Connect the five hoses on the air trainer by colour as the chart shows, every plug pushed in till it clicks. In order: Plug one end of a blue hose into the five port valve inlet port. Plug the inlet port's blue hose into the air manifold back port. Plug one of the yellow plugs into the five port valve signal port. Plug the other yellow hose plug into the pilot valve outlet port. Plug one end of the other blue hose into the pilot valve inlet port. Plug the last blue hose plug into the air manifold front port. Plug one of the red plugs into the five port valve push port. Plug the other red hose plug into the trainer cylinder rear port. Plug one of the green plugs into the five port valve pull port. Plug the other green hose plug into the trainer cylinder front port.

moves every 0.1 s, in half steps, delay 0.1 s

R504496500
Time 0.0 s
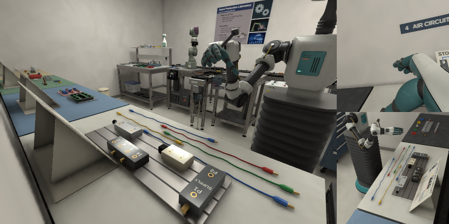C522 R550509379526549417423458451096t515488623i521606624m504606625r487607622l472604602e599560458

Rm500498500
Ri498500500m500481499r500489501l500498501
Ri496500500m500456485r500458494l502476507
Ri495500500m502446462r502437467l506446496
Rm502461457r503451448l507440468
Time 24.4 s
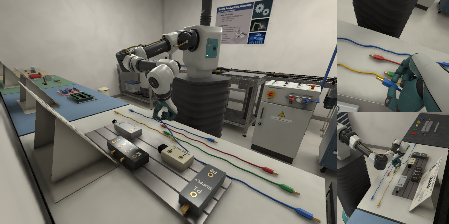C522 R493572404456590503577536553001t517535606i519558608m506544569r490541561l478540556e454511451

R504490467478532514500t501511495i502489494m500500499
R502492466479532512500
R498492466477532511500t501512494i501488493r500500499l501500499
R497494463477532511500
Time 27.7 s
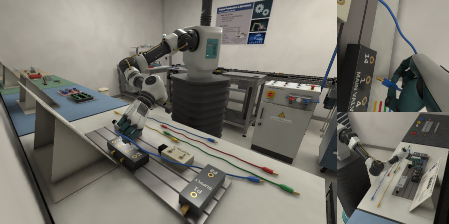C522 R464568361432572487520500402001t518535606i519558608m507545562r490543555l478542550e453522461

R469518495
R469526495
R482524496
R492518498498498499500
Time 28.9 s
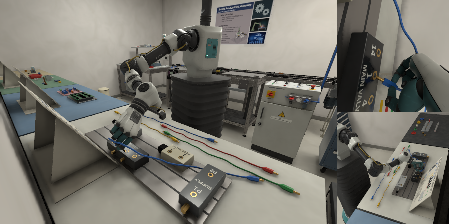C522 R458575360432572485521500402001t517535606i518558608m507545563r490543555l478542551e454525463

Rt504526481i506476480
hold
hold
hold
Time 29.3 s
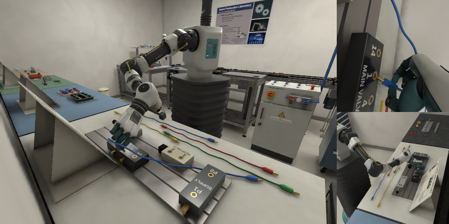C522 R458575360432572485521500402001t517535606i518558608m507545563r490543555l478542551e454525463

R505500503500500504500
R509502504499500513500
R513502506497502516500
R514504504496502518500
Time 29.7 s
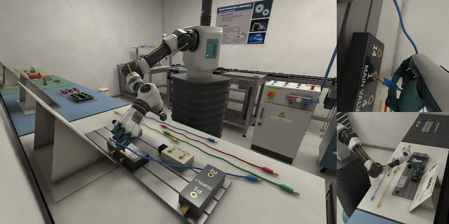C522 R459575360428568485520500402001t517536606i518558609m507545563r490543555l478542551e457531464

R514506504496500518500
R515506505496500518500
R513508506498500514500
R511508505
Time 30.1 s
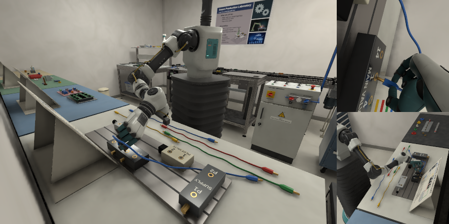C522 R460574360420558483520499402000t516536606i518558609m507545563r490543555l478542551e464540466

R509508504
R510508502
R510508502
R509506504
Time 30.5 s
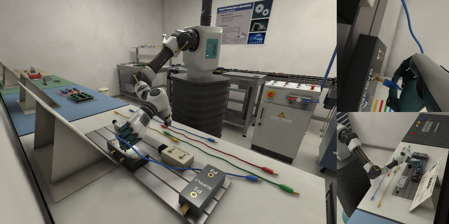C522 R461574361420557483521499402000t515536606i518558609m507545563r490543555l478542551e465541466

Rt506524482
hold
hold
hold
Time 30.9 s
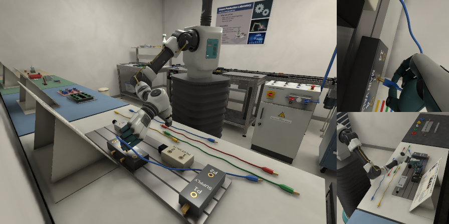C522 R462575361420557483521500402001t517536606i518558609m507545563r490543555l478542551e465541466

R506502501t505522485i506477483
R511504501t505521486i505479484
R514504502t505519488i505480485
R516506503t504518489i504481486
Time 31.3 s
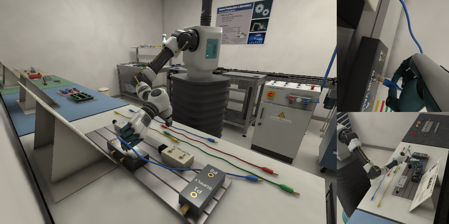C522 R463575361420557483520499402001t516536606i518558609m507545563r490543555l478542551e466542466

R516506503
R518504504t504517490i504482487
R517504506t505517490
R514504504
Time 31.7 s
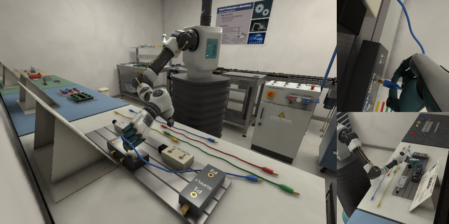C522 R465575361420557483520499402001t515535607i518558609m507545563r490543555l478542551e468544467

hold
Rt504519489i504482488
hold
Rt504520487i504480486
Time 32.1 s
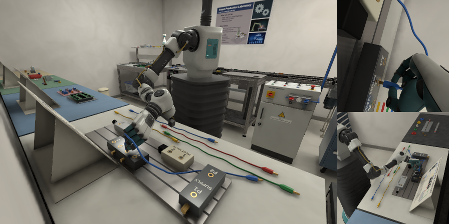C522 R465575361420557483520499402001t515535607i518558609m507545563r490543555l478542551e468544467

R504504502499500497500t506526481i506475480
R501506503495500491500t506527480i506474479
R501508503493500490500
R501510503494500495500
